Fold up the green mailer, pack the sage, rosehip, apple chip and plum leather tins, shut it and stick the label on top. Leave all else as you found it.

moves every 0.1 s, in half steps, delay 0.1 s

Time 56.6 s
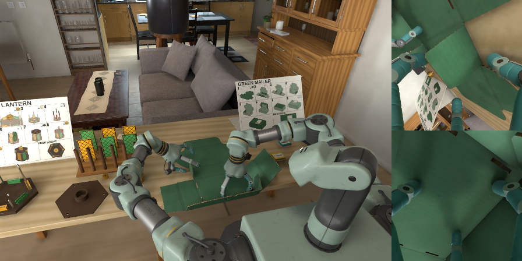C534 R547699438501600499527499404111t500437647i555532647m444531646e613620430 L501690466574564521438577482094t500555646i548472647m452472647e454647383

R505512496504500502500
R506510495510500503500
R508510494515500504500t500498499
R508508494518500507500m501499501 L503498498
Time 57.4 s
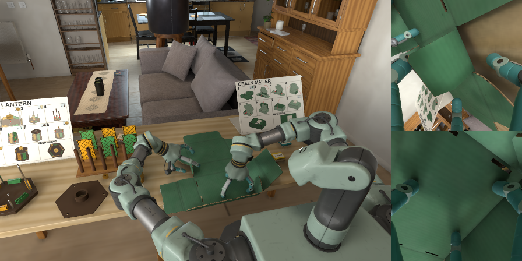C534 R547699438497599513528513405113t500434646i554532647m444530647e616618430 L501690466574564521438577482094t500555646i548472647m452472647e454647383

L521498502
Rt500502500m502501500 L540498508
Rt500502500i502501500m503501500 L557498510
Rt500502500 L557498510500498500500
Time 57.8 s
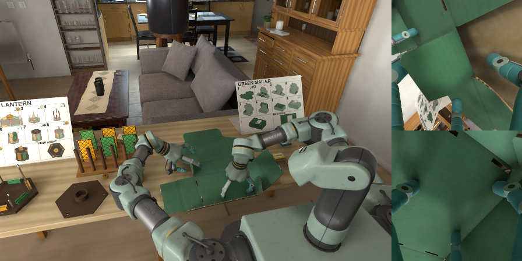C534 R547698438496599515527516405112t500435646i555532646m444531647e616617430 L503690466574564521438577482094t500555646i548472647m452472647e454647384

L542498506
Rm503501501
R506512501492500499500i502500501
R505516504482500496500m504502501 L503496498504502502500
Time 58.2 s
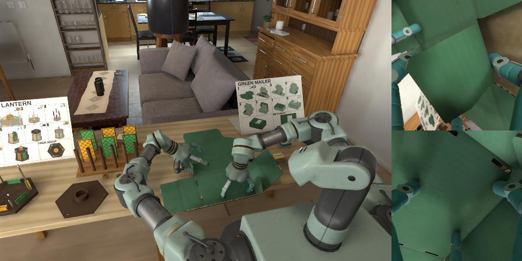C534 R547699438496599515527516405111t500436646i555532646m444531646e616617430 L510690468574564521439577482094t500555646i548472647m452472647e457648386

R504518505472500493500t500501501 L505498486519516506500
R505520504472500493500 L507498475539530509500t500501500i501499500m499499500
R506520501479500495500t500501501 L507494465551540512500t500501500
R507518500488498497500m504501500 L506490461554542513500t500504501i503498500m497498500
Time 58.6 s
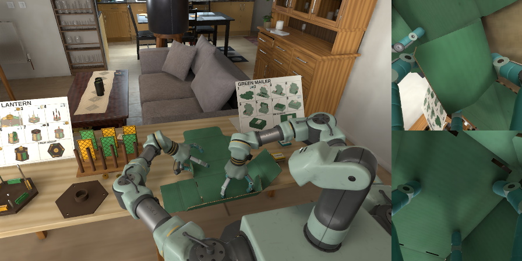C534 R547699438499600504527504404111t500437646i555532647m444532647e614619430 L511690466574564522436576494094t500555646i548472647m452472647e455649384

L506484461552542514500t500505501
R508518497 L508480460549540513500t500505500i504498500m496498500
L506476458548538512500t500503500
Ri502499500 L507478455548538512500t500500499i503498500m496498500
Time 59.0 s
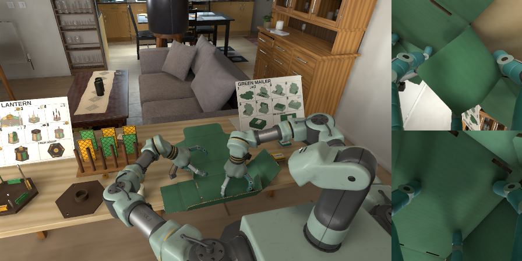C534 R547699438500600500528500404111t500437647i555533647m446533646e614620430 L511689460575562523434567533105t500565647i551470647m449470647e449651378

Rt500500501 L503482450549538513500t500497500
L501488447552540514500i502499500
Rt500499501i502498501m502499501 L499492444555544514500t500493501
Rt500499500 L499500444558546515500t500492501
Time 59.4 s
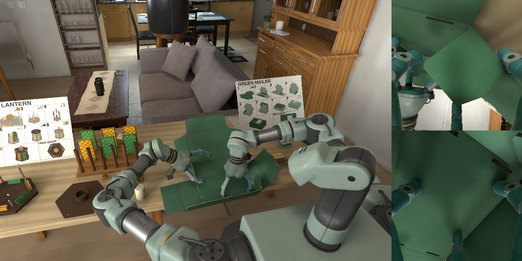C534 R547699438500600501528501404111t500437647i555533647m446533646e614620430 L512686452576560524441549564113t500570645i554469647m446469647e444652371

L496504444561548515500t500491502
Rt500499500i501498500 L495510446559546513500t500490502
L495518456551540512500t500490501
Rm501498500 L498524467537530510500t500491501
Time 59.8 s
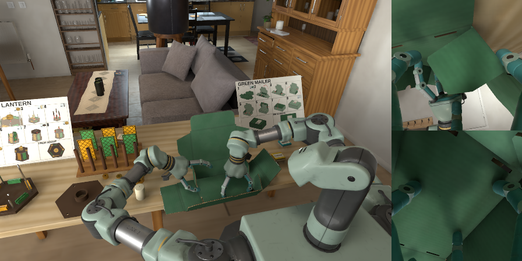C534 R547699438500600500528500404111t500437647i555532647m446533647e614620430 L510687443578558524459517590112t500566646i554469647m445469647e439654363

Rt500499500 L502520479522518506500
L503514488
Rt500499500 Li504500500
Lt500493500
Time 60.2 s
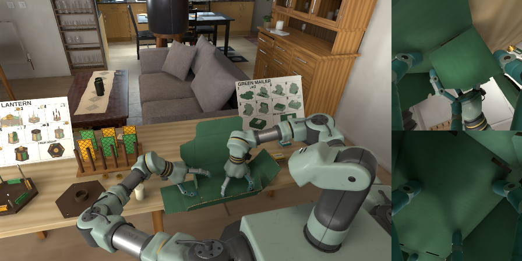C534 R547699438500600499528499404111t500437647i555532646m446532646e614620430 L509689439579557524472499596108t500564647i550469647m445469647e437656360

Rm501498501 Li507499499
Li508499499
Li509499499
R507512500t500497500i502499500m499499501
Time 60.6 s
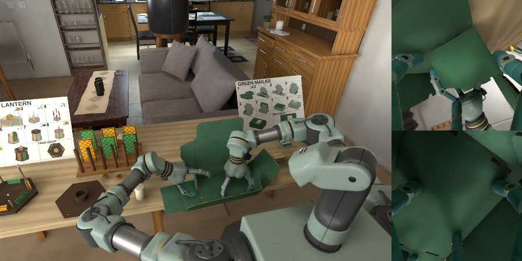C534 R547699438500600499528499404111t500436647i555532646m446532646e614620430 L509689439579557524472499596107t500562646i551469647m445469647e437656360

R507494500 Li510499499
R507466500t500499500i501499501m500498501 Lt500495501i511498499
R505426496502500499500i500499500 Li512498499
R504386492507498502500t500504500i495499500m504499500 Li513499499
R515372484511498505500t500508500i490496500m508497500e525408479
